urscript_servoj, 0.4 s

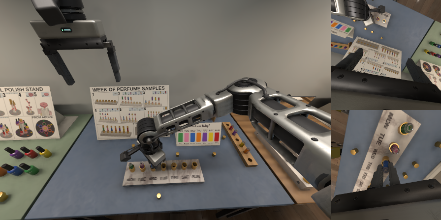R joints 84 13 -109 105 -101 72 -29, 340 6 82, 0 0 -100, 83 55 0, 15. L joints 121 32 -92 89 -64 104 -120, 431 131 423, 0 0 -100, 0 100 0, 110. Torso joints 445. Base. Camera 124 -13 547, 76 -12 -64, -16 -99 0
servoj([1.4670, 0.2203, -1.8949, 1.8240, -1.7610, 1.2594, -0.5053]) # right
rq_move(221) # right
servoj([2.1032, 0.5531, -1.6041, 1.5502, -1.1147, 1.8202, -2.0935]) # left
rq_move(0) # left
set_torso([0.445])
set_base([0.000, 0.000, 0.0000])

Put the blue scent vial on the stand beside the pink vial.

servoj([1.4448, 0.2121, -1.9133, 1.8059, -1.7874, 1.2430, -0.5040]) # right
rq_move(255) # right
set_base([0.000, 0.000, 0.0001])
